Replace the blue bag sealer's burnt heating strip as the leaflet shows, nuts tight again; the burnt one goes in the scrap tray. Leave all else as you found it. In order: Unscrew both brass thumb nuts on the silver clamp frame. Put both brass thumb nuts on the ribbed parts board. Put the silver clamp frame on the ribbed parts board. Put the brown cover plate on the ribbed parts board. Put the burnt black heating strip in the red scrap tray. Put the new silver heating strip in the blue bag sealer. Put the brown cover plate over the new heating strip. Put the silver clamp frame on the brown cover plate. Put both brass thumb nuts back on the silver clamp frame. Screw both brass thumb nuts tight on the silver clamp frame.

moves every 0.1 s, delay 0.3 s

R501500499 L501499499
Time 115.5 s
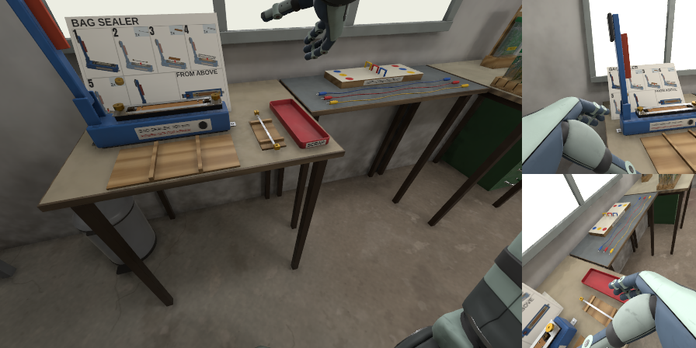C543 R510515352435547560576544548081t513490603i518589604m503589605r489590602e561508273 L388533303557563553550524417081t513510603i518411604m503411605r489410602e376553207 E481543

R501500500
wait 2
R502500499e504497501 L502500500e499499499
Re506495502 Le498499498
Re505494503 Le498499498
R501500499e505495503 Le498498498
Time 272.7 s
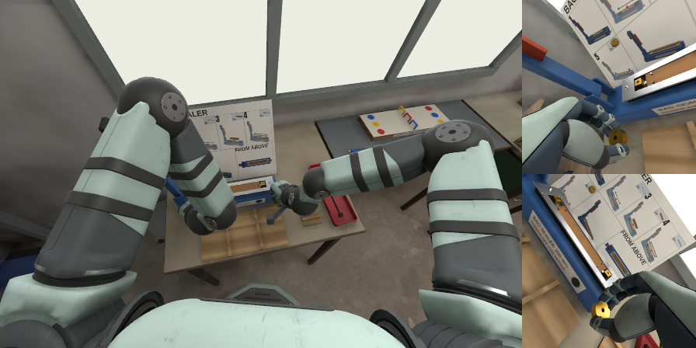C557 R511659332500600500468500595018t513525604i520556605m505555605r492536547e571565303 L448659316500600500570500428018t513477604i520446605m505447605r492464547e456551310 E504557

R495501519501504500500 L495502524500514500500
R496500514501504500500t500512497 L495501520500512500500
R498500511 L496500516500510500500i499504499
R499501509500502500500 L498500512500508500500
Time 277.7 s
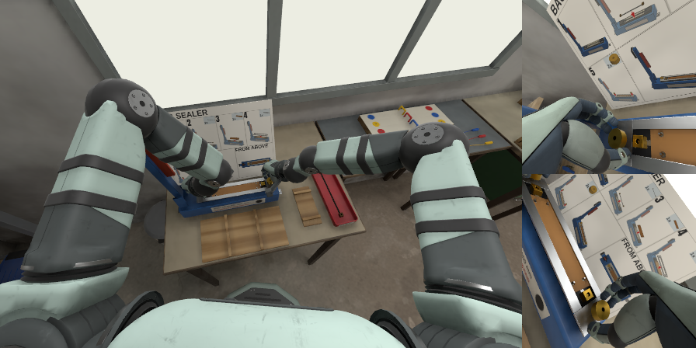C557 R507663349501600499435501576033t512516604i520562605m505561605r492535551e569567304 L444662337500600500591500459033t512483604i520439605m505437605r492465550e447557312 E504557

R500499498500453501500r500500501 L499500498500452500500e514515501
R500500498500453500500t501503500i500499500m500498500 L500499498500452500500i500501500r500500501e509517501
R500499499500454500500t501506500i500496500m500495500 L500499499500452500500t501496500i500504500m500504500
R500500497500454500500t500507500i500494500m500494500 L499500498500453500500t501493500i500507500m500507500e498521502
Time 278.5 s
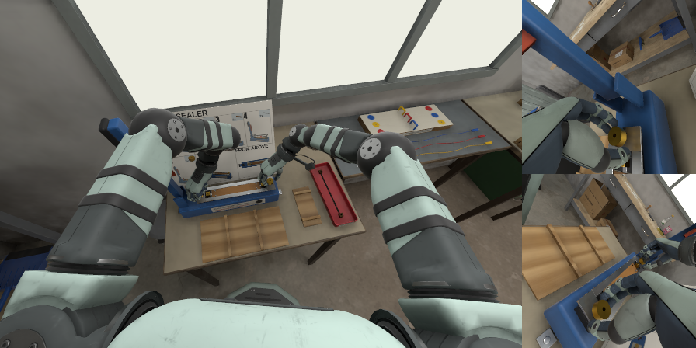C557 R507664349500600501415500448023t513522605i520558606m506557606r492534555e548580305 L444663336500600500551500586024t513479604i520443605m505442606r492466555e452570313 E504557

R502500498500515500500t502515495i499493498m499493497r500500497 L501500498500514500500t501491498i499505499m500505498r500500498
R501500498500534500500t503516495i499492498m499492497 L500500498500534500500t501489497i499506498m500507498
R501499497500547500500i499491497m499492497 L501499498500547500500r500500497
R500498497500552500500r500500498 L501499498500551500500
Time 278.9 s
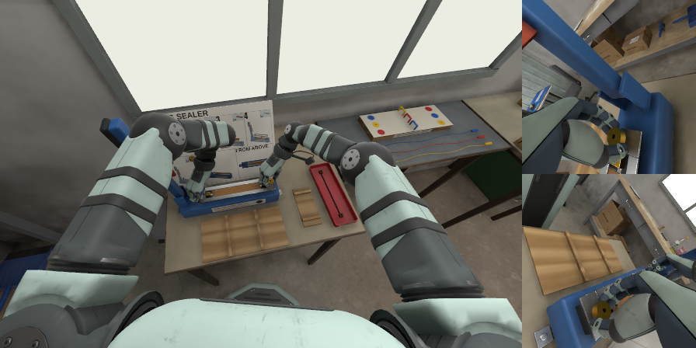C557 R507664349500600500416500445019t512524604i520556605m506556605r492534555e549579306 L445664336500600500548500588020t513476604i520444605m505443605r492466555e452570313 E504557

R500499498500554500500r500500498e537490493 L500499498500554500500t500490497i499505499r500500498
R500499498500555500500i498492498r500500498 L499499499500554500500t499489497r500500498
R500498498500555499500 L499499499500554500500t499487496i499506499m500506498r500500498
R500499499499555499500r500500498e500502500 L499499499500554500500t499485495i499507498m500507498r500500498
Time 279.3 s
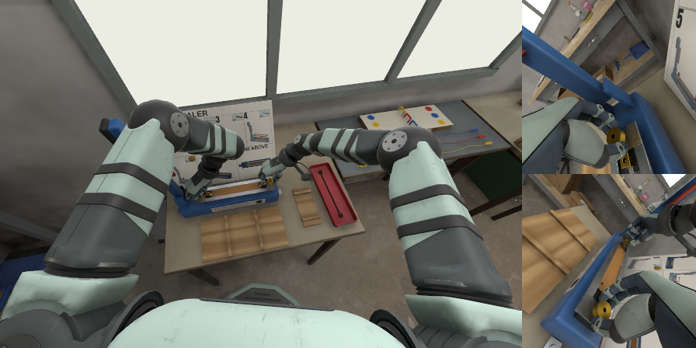C557 R507664349500600500401500513018t511525604i520555605m505555605r492534551e566570304 L444664336500600500594500534018t514475604i520445605m505444605r492466552e456560311 E504557

R499499499500555500500 L499499499500554500500r500500498
R499499499500555500500 L499499499500554499500r500499498
R499499500500551499500r500501499e464517506 L499499499500550499500r500499498
R499499500500545499500 L499499499500544499500
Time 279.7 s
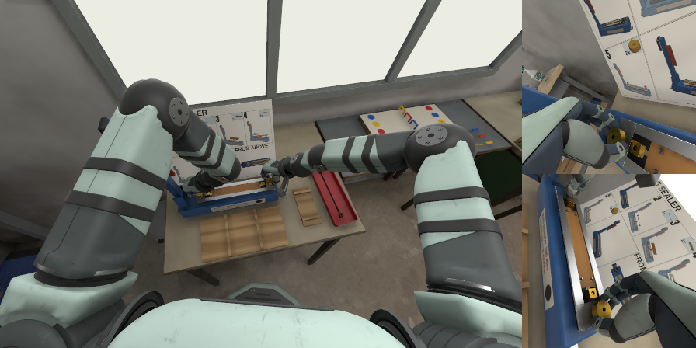C557 R507664349500600499444501583018t512525604i520556605m505555605r492534549e567569304 L444663336500600499588500453017t513475604i520446605m505445605r492466550e459551309 E504557

R500499500501541499500 L499500499500539499500e472492500
R500499500501531499500t501508498i500496499m500497499 L499499500501529500500t500492498i499504499m500504499
R500498500500514500500t500501500i500501500m500501500r500499500 L499497500501513500500t500501500i500501500m500501500r500500501
R501498500500495500500t501500500 L500498500500495500500i500499500m500499500
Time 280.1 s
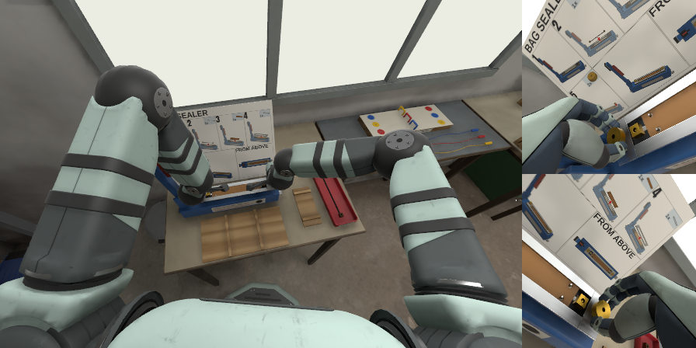C557 R507664349500600499513501599018t513524604i519555605m505554604r492535548e552577306 L445663336500600499534499406017t513475604i520446605m505444605r492465548e450546309 E504557

R501498500500477500500t501500500i500501500m500501500 L501499500500477500500
R502499499500466500500i500502500m500501500 L501499500500465500500t499500500i500499500m500498500
R502499498500458500500t500500499i500502500m500502500 L501499501500457500500i500499500m500498500
R501499498500451500500t500496499i500505500m500505500r500500501 L501499501501450500500t501504500i500495500m500495500
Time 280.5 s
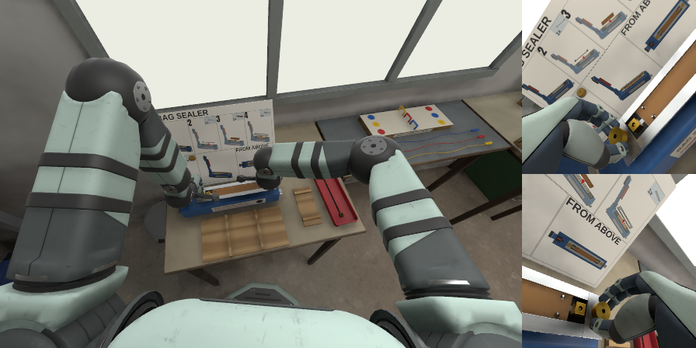C557 R507663349500600500522500598021t512522605i520556605m505555605r492534548e554576306 L445663336500600500525500403021t514477604i520444605m505444605r492465549e451546309 E504557

R500499499500446501500t500494499m500505500r500500504e533490493 L500499500501446501500t501506500r500501503
R500499499500444501500t500495500r500499505 L500500500500444501500t500506500r500501504
R500499499500444501500i500502500m501502501r500500505 L500500499500444500500t499503500r500501505
R499499500500444501500t500499501 L499500499500445500500r500500504
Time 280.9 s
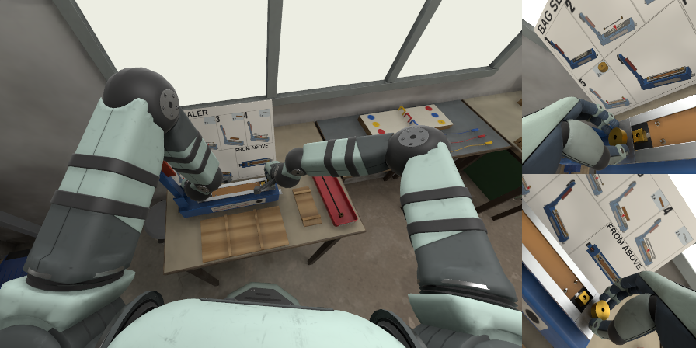C557 R507663349501600499457501590026t513520604i520559605m505559605r492534549e568569304 L444663337501600500580500440026t513479604i520441605m505440605r492465549e458550309 E504557

R499499499500444501500r500501502 L499500499500446500500
R499500498500445501500m500499500r500500502 L499500498500446500500t500499500i500501500m500501500
R500500499500447501500t500504500i500496500m500496500 L499500498500448500500t500495500i500504500m500504500r500500501
R500500498500450500500t500507500i500493500m500494500 L500500498500451500500t500492500i500505500m500505500
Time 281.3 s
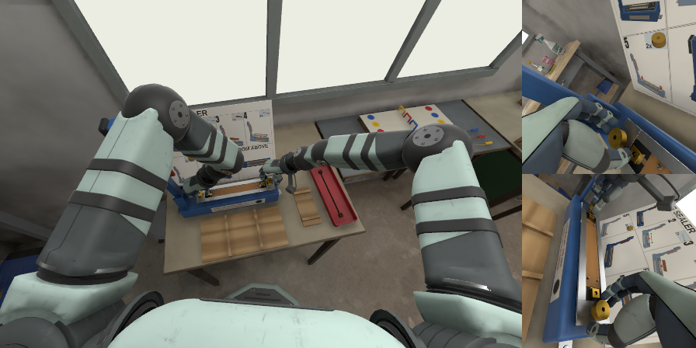C557 R507664349501600500404501528033t513516604i520562605m505562606r492534554e565569305 L444663336500600500598500521033t513484604i520439605m505438605r492466554e456559312 E504557

R500499497500460500500t500505500i500490500m500494500 L500500498500460500500t500495500i500505500m500505500
R500499497500479500500t500505500i500495500m500494500 L500500498500480500500t500496500i500506500m500505500
Rt500504500i500500499m500499500 L501500497500495500500t500496500i500505500m500501500
Rt500502499i500498499m500499499
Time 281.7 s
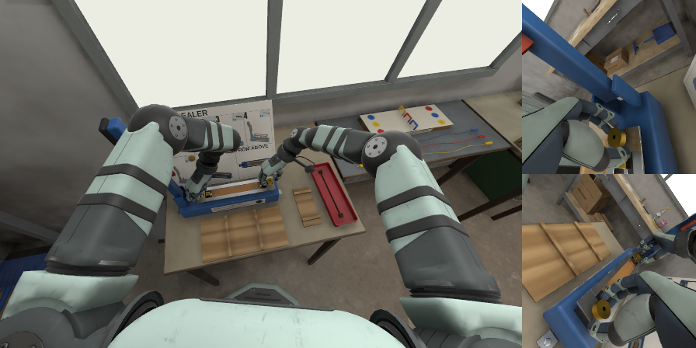C557 R507664349500600500412500452024t513521605i520558605m505557606r492534556e548579306 L445663336500600500555500584024t513478604i520442605m505442606r492466555e452570313 E504557

R503500498500508500500t500508498i499494499m500496498r500500498 L501500498500508500500t500496499i499502499m500504499
R501500498499527500500t501511496i499491498m500493497 L501500499500526500500t500491497i498505498m500507497r500500498
R501499498500542500500t502512497m500492497r500500497 L501499498500542500500t501486495i498508497m500510496
R501499498500550500500t503514496i499492498e543481498 L501499498500550500500t500490497i499507498m500507497r500500497
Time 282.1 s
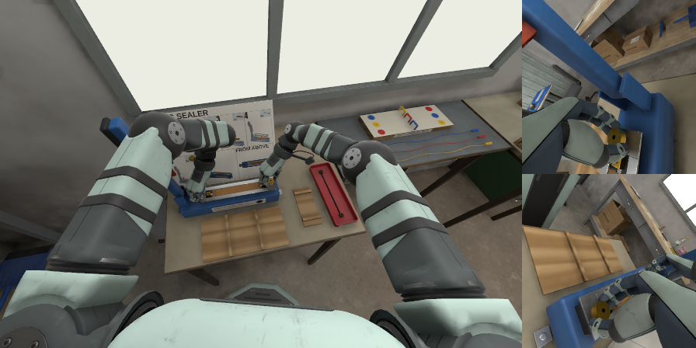C557 R507664349500600500417500444020t512523605i520556605m505556606r492534556e548580306 L445663336500600500547500588019t513476605i521446606m505443606r492466556e452570313 E504557

R501498498500554500500t503516496i499492498m499492497r500500498 L501499498500553500500t500488497
R501498498500555500500t503516495r500500498 L501498498500555500500t499487496i499508498m500507498r500500498
R500498499500551500500i499491497r500500498e520499495 L500498498500551500500t499485495m500508497r500500498
R500498499500532500500r500500498 L500499498500531500500r500500498
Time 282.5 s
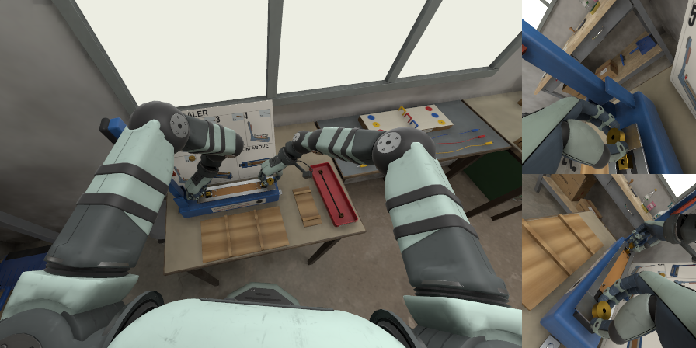C557 R507664349500600500400500505018t512523604i520554605m506554605r492534553e565570305 L444663336500600500591500543017t514475604i520446605m505445605r492466553e456560312 E504557

L500499498500511500500r500500498
Rt502512497i498493498m500492497r500500498 Lr500500498
Rt502509497i498494498m500493497r500500498
Rr500501498 Lt498488496i499507498m500507498r500499498
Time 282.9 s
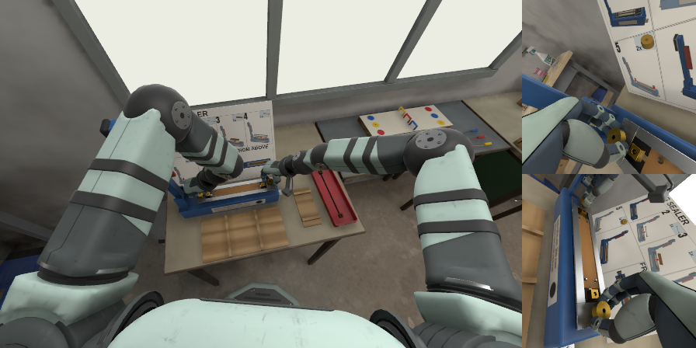C557 R507665349500600500420500560017t513524604i521554605m505555605r492534550e571571303 L445664336500600500599500485017t514475604i520446605m505445605r492466551e459555310 E504557

Rt502510497 Lt498491497i499506498m500505498
R501499499500513500500t502513496i499493498 L500499499500512500500
R501499499500535499500t502515496i499492498m500492497r499501499 L500499499500534500500t498490497r500499499
R501499498500550499500t501513497i499493498m500493498 L500498498500550500500
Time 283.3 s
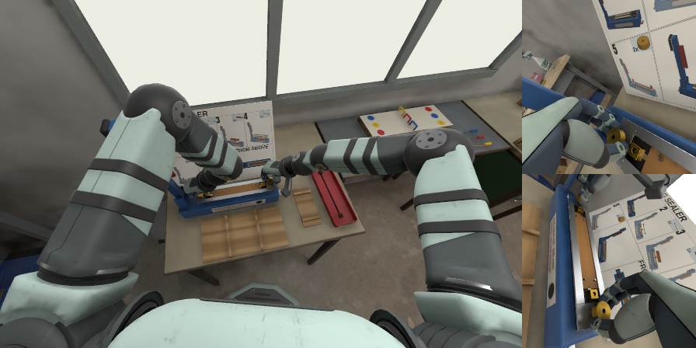C557 R507665349500600500420500560018t513523604i520554605m505554605r492534548e571571303 L445664336500600500599500484017t514475604i520446605m506445605r492465548e459555310 E504557

R500499498500555500500t500510497i499494498m499494498r500501499e473512507 L499499498500555500500t499488497
R500499499500551500500t500511497i499492498 L499499498500551500500t499487496i499506498m499507498
R500499500500544499500t501513496m499492497r500501500 L499498498500543499500t500485496i499507498
R500499500500539499500t501512497m500493497 L499499498500539499500t500485495m500508497
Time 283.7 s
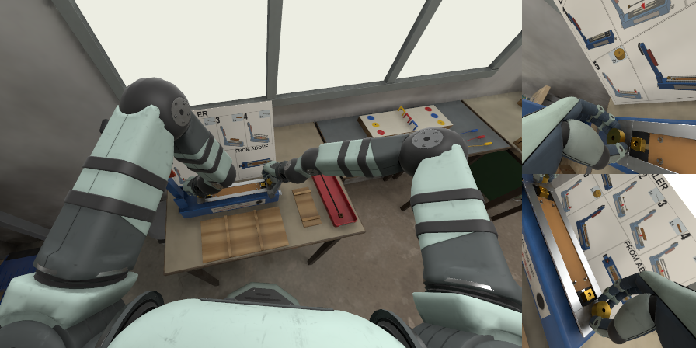C557 R507665349500600500464500593018t514524604i520554605m506555605r491535547e564573305 L445664336500600500575500434018t513476604i520447605m506444605r492464547e458550309 E504557

R501499499500528500500t501512497i498494498m500495498 L499499499500528500500i499508498m500508497
R501499498500513500500t502514496m500494498 L499498500501512500500
Rt502516495i498494498m500493497
Rt502511497i499495499m500495498
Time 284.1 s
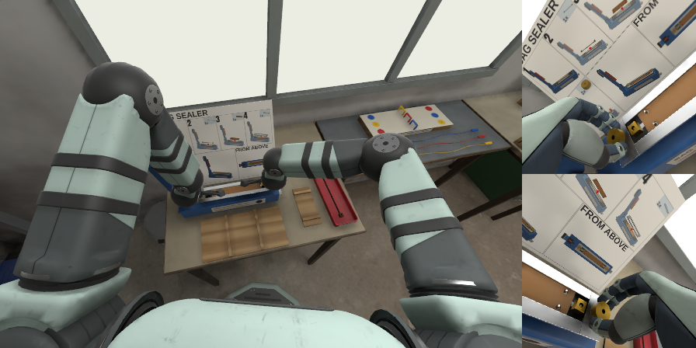C557 R507664349500600500526500596018t513523604i520553605m505554605r491536547e549578306 L445664336500600500522500402017t513475604i520447605m505445605r492464547e448546309 E504557

Li498507498
R501498499t501505499i500497499m500498499 L499498499500500500500t499493498i499503499m500503499
Rt499500500i500500499m499500500 Lt500499500i501500500m500499500
R501498499500490500500m500501500e513499500 L499498499500490500500t500501500i501500500
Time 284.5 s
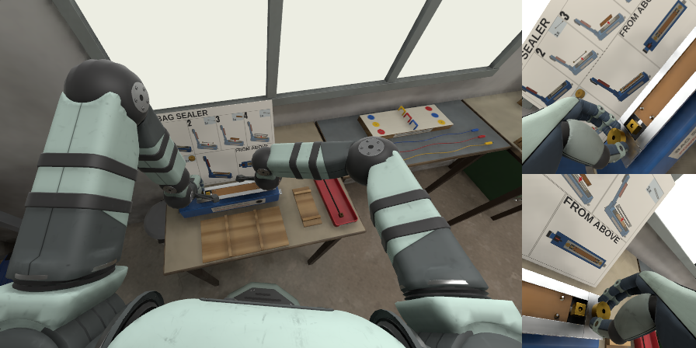C557 R507664349500600500532500595018t513523604i520554605m505554605r491536547e548578306 L445663336500600500516500401017t514476604i521447605m505445605r492464547e446546309 E504557

R501498499500475500500t500499500i500501500 L500498499499475500500i500499500m500499500
R501498498501465500500i500501500m500501500 L501498499500465501500t499500500m500499500
R502499498500457500500t500499500i500502501m500502500 L502498500500457501500t500501500i499499500m500498500
R501499498500450501500t500495500i499506500m500506500r500500501 L501499500500450501500t500505500i499494500m500495500r500500501
